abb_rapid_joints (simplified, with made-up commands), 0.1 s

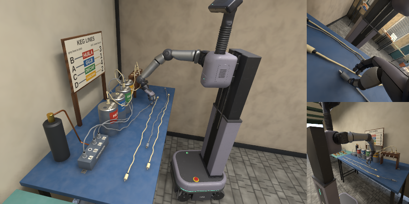R joints 93 27 24 60 -19 -73 -147, 441 -237 46, -4 -8 -100, -81 59 -1, 19, tips 12 24 105, 20 55 105, 6 55 105, -8 34 55. Torso joints 809. Base. Camera 557 1019 726, -9 -87 -48, -100 8 5
MoveAbsJ [93.2,27.3,23.9,60.1,-19.2,-72.6,-147.0], v10, fine, tool0;
g_MoveTo 19.0;
Set_thumb [12.5,23.9,104.9];
Set_index [20.2,55.3,105.5];
Set_middle [5.5,55.5,105.4];
Set_ring [-8.4,34.2,55.2];
Set_torso [808.9];
Set_base [0.0,0.0,0.0];

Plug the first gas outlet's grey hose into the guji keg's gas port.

MoveAbsJ [87.5,25.6,25.0,54.1,-18.8,-72.8,-149.3], v300, fine, tool0;
Set_thumb [12.3,23.9,104.9];
Set_index [19.5,55.6,105.5];
Set_middle [5.5,55.4,105.4];
Set_ring [-8.4,34.0,54.6];
Set_base [-0.1,0.1,0.0];
